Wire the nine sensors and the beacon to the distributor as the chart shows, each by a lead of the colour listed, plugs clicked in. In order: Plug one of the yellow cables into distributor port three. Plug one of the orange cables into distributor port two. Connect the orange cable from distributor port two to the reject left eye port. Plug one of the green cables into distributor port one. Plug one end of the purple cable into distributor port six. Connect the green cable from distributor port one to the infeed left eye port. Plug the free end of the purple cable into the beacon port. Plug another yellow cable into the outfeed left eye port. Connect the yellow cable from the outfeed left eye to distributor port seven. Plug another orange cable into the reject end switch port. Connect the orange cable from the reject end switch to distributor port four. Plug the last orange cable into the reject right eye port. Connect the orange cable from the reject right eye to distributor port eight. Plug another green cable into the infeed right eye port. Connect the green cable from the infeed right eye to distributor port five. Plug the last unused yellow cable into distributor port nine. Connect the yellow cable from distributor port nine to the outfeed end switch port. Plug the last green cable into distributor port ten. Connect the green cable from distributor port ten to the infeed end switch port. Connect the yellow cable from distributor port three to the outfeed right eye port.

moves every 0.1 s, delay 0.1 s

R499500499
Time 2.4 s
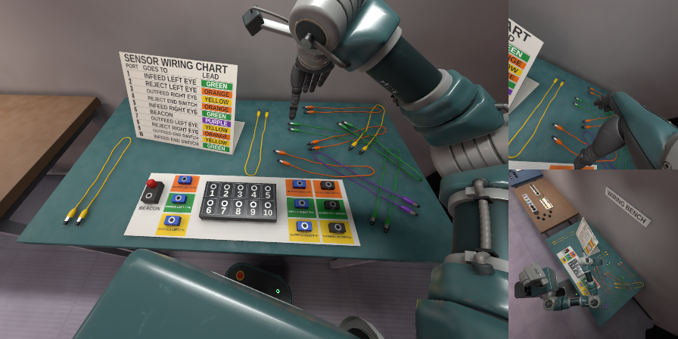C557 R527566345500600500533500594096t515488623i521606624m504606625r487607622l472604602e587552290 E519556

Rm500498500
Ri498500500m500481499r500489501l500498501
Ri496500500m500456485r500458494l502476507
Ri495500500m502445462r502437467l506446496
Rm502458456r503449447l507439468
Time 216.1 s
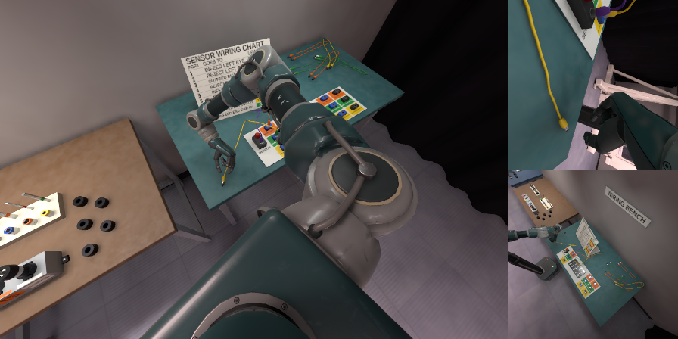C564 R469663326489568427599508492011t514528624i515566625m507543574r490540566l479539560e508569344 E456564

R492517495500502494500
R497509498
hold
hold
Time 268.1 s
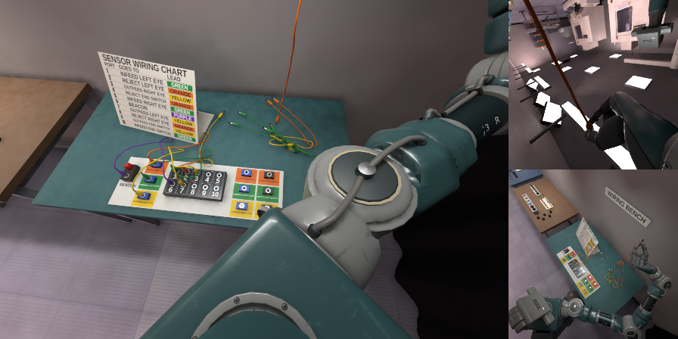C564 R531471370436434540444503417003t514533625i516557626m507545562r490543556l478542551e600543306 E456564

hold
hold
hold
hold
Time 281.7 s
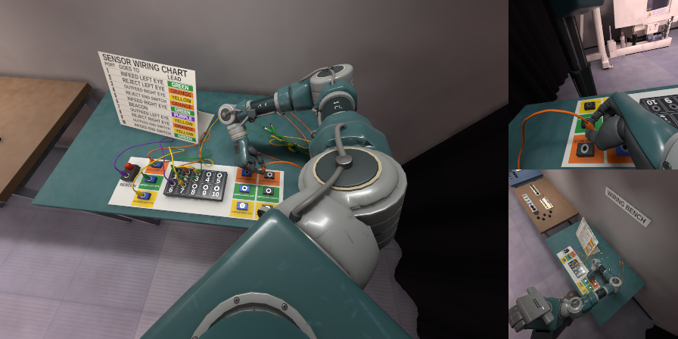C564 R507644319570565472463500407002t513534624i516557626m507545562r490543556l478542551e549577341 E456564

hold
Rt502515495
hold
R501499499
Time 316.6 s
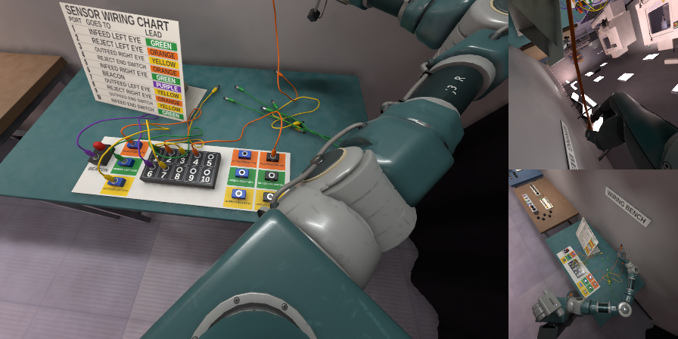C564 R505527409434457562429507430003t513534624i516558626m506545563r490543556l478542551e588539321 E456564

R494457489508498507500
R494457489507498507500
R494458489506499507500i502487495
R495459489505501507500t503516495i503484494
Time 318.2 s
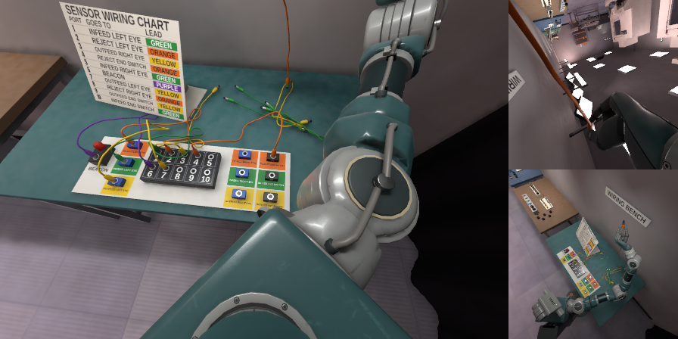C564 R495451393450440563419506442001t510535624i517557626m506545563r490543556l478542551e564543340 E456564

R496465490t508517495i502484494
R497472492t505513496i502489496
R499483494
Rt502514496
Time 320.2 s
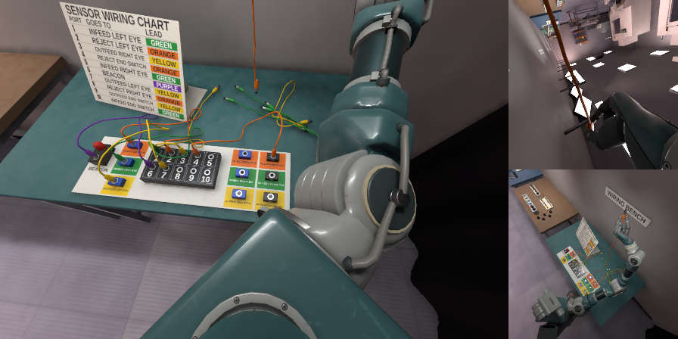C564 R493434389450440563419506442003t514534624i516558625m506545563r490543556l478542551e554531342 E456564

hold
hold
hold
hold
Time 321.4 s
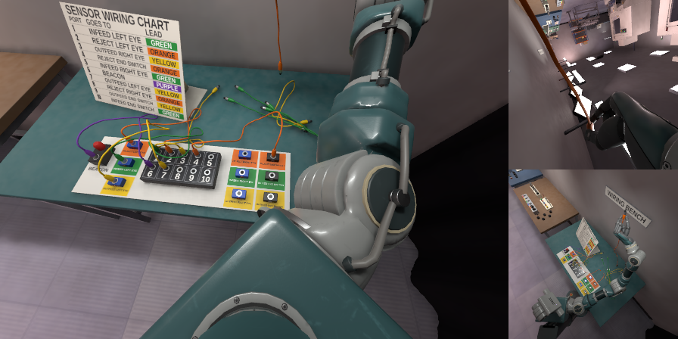C564 R493434389450440563419506442003t513534624i516558625m506545563r490543556l478542551e554531342 E456564

hold
hold
hold
R486501491500500499500
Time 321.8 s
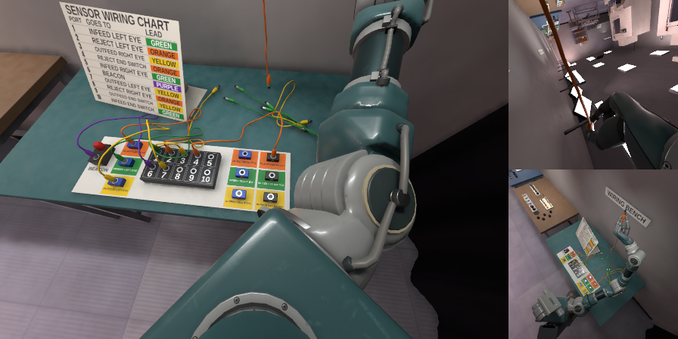C564 R493434389450440563419506442003t513534624i516558625m506545563r490543556l478542551e554531342 E456564

R470504485
R458508481501500498500
R454512480501499497500
R457520479501498497500
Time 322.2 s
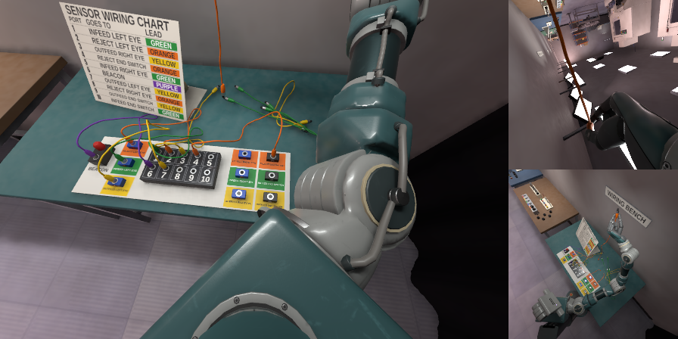C564 R482436384449441563419508442003t513534624i516558625m506545563r490543556l478542551e552532342 E456564

R463529481501498496500
R475539485501499496500
R485546488501500497500
R494550490502501499500t501514495i503486495
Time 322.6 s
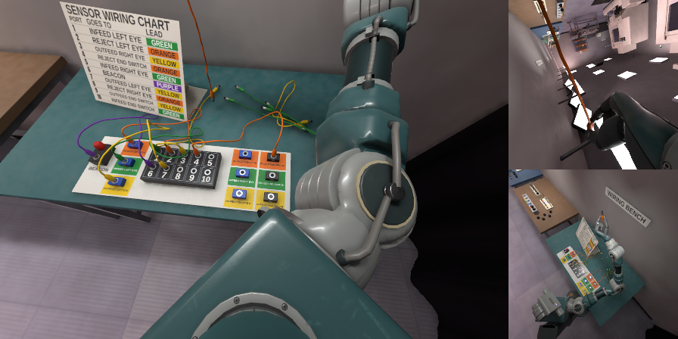C564 R466449377445443561421513440003t513534624i516558625m506545563r490543556l478542551e554537343 E456564

R501551490502502500500
R506551489501503500500i502486495
R510549486501504500500t502517495i502483494
R513548483498504499500t503519493i502481492
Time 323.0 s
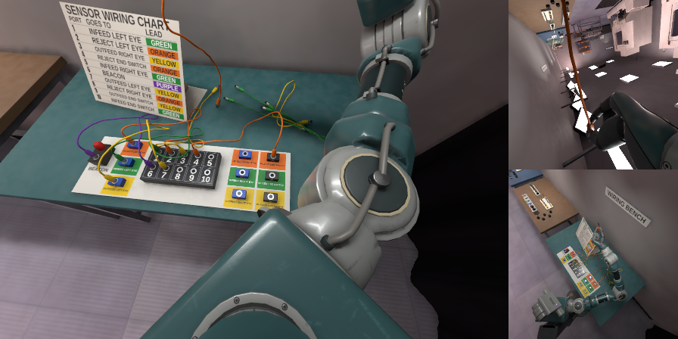C564 R466472373447442562419514443002t512535624i517558626m506545563r490543556l478542551e569548338 E456564

R516546481494504498500t504522492i503478491
R518543479492502497500t505524490i504476489
R519541479491499496500t506526489i504474488
R519536480490497495500
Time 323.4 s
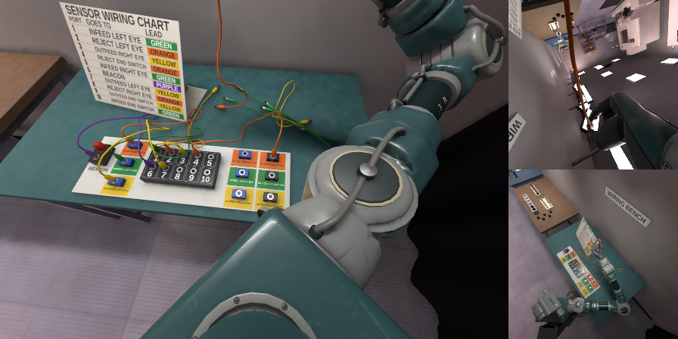C564 R474493367449448568416512446000t510536623i521557626m506545562r490543556l478542551e588548322 E456564

R519530481491494495500t510525490
R519530482490492494500i505475488
R522533480488489492500
R523535479486486490500
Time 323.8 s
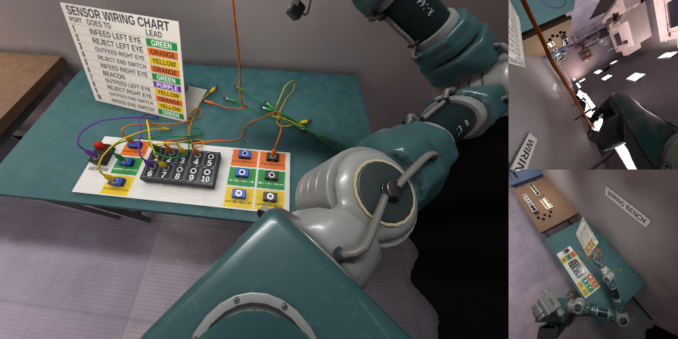C564 R482508359440462571422510439001t509535624i516557625m506545562r490543556l478542551e598554310 E456564

R520531481483485489500t510527489
R515528484480486486500
R511527487479486485500
R509528489479487485500
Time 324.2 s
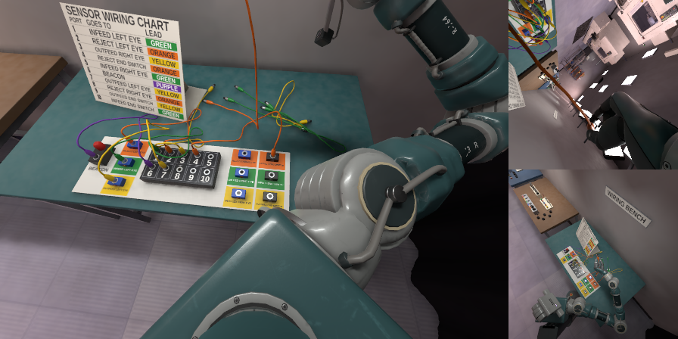C564 R490524351422490562438503422001t511535624i516557625m506545562r490543556l478542551e603558300 E456564

R507532488479487484500
R504537487479490484500
R500542487479494485500
R497544487479500485500
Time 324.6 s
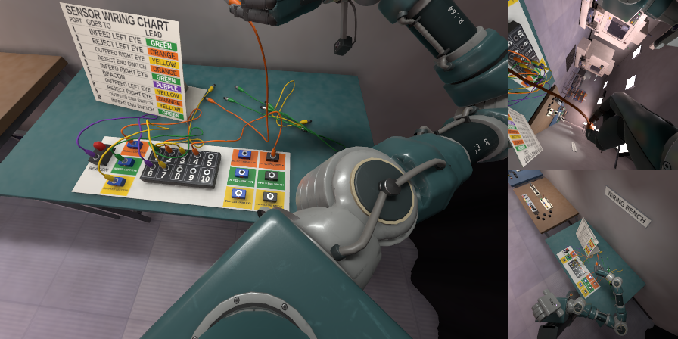C564 R494539345414526544452489413002t513534624i516557625m506545562r490543556l478542551e604555299 E456564

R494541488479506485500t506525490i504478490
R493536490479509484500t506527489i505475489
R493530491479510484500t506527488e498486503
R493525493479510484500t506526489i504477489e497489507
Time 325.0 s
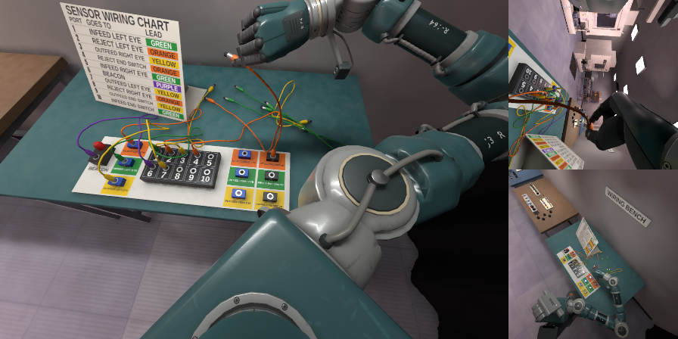C564 R492559340425557535443473422002t513534624i516558625m506545562r490543556l478542551e605548297 E456564

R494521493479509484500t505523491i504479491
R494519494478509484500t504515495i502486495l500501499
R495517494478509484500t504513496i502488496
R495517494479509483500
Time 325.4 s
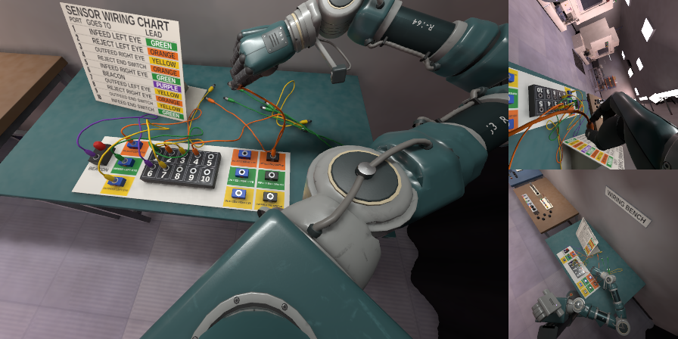C564 R491570337447582521426467442002t514535624i516558626m506545562r490543556l478542551e602543302 E456564

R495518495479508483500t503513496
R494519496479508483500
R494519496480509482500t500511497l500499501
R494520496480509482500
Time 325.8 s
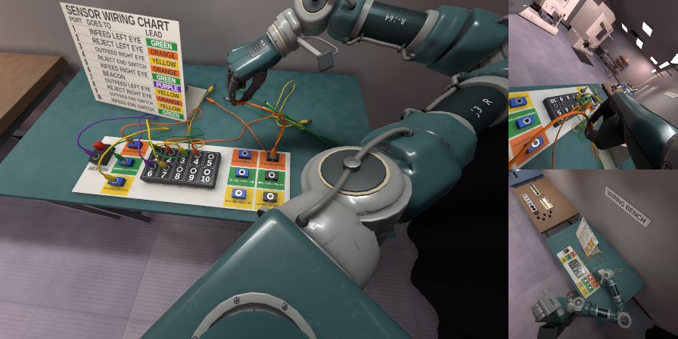C564 R490579334471596497412472462000t516536624i516558626m506545562r490544556l478542550e596541312 E456564

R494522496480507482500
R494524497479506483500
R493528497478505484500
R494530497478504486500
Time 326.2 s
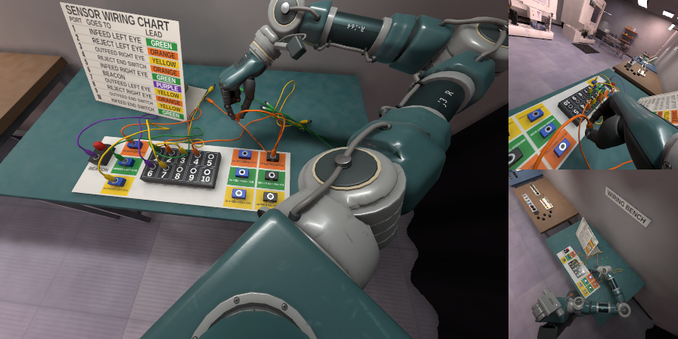C564 R488588332495595469403488479000t515536624i516558626m506545562r490544556l478542551e588548323 E456564

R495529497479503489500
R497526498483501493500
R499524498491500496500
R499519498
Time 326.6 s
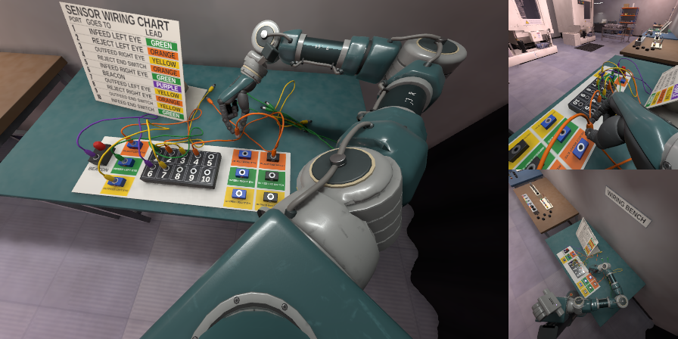C564 R487601330508580441401499485000t515536624i516557626m506545562r490544556l478542551e580557330 E456564

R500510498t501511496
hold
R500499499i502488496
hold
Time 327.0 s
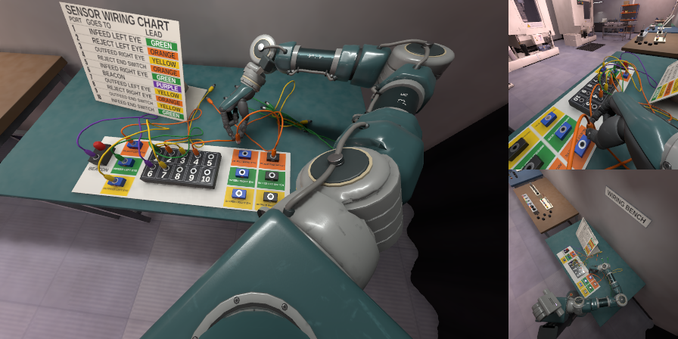C564 R487606330509579439401500485000t514536624i516558626m506545562r490544556l478542551e578559331 E456564

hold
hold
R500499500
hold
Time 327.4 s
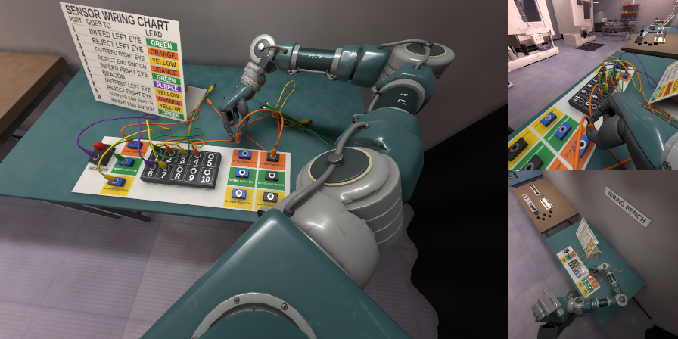C564 R487606330509579439401500485000t513536624i517557626m506545562r490544556l478542551e579558331 E456564

hold
hold
hold
hold
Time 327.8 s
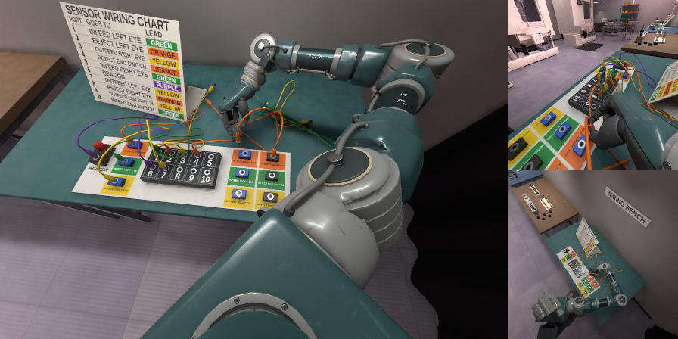C564 R487606330509579439401500485000t513536624i517557626m506545562r490544556l478542551e578559331 E456564

hold
hold
hold
hold
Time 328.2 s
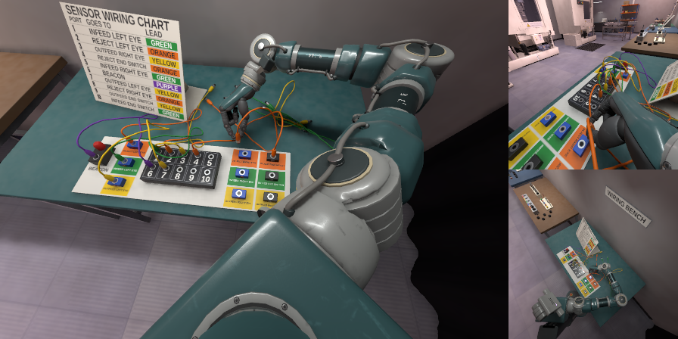C564 R487606330509579439401500485000t513536624i517557626m506545562r490544556l478542551e578559331 E456564

hold
hold
hold
hold
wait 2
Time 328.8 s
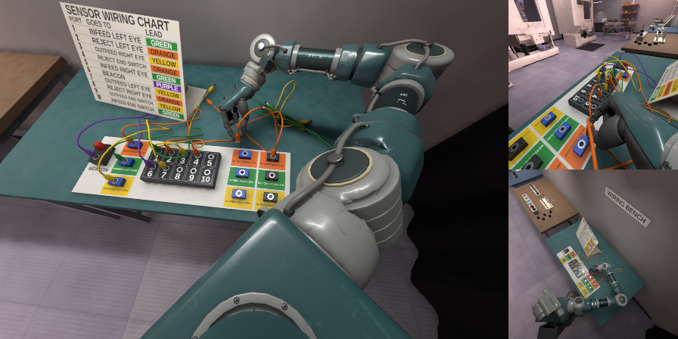C564 R487606330509579439401500485000t513536624i517557626m506545562r490544556l478542551e578559331 E456564

hold
Rt504510497
hold
hold
